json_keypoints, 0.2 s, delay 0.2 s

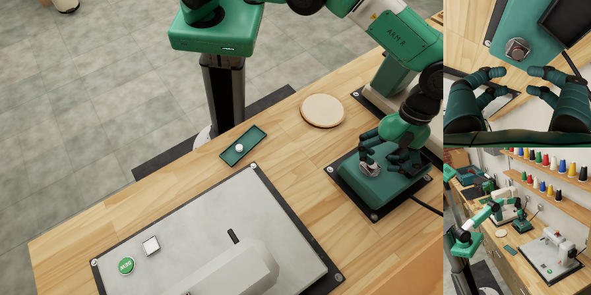R 470 561 139, 27 -5 -96, 19 98 0, 30, tips 18 -23 131, 18 23 130, -18 23 130, -18 -23 130. Camera 823 284 747, -46 -18 -87, -23 97 -8
{"arm": {"points": [437.9, 566.6, 254.1, 465.2, 536.1, 138.6, 474.6, 584.9, 138.6], "thumb": [18.4, -23.0, 130.5], "index": [18.4, 22.8, 130.4], "middle": [-18.4, 22.8, 130.4], "ring": [-18.4, -22.8, 130.4]}}

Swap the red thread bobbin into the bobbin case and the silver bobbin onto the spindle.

{"arm": {"points": [438.4, 567.5, 231.3, 465.8, 537.1, 115.8, 475.1, 586.2, 115.9], "thumb": [18.4, -23.2, 131.0], "index": [18.4, 22.7, 130.5], "middle": [-18.4, 22.7, 130.5], "ring": [-18.4, -23.6, 130.6]}}
